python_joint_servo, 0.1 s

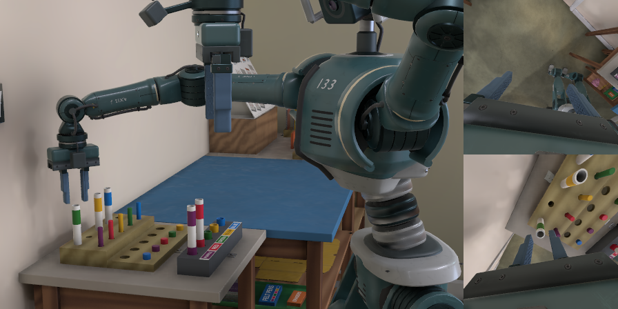R joints 93 30 -109 43 -75 81 -102, 622 -325 150, -1 0 -100, -92 -39 0, 33. L joints -3 124 23 97 127 -101 19, 358 402 436, 0 0 -100, 0 -100 0, 110. Torso joints 425. Base. Camera 451 1312 563, -12 -97 -19, -99 12 -1
right.servo_j([1.625, 0.517, -1.899, 0.747, -1.310, 1.408, -1.774])
right.gripper.move(0.033)
left.servo_j([-0.047, 2.163, 0.393, 1.701, 2.214, -1.771, 0.332])
left.gripper.move(0.110)
torso.move(0.425)
base.move(0.000, 0.000, 0.000)

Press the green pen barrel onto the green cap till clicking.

right.servo_j([1.627, 0.521, -1.900, 0.754, -1.312, 1.405, -1.769])
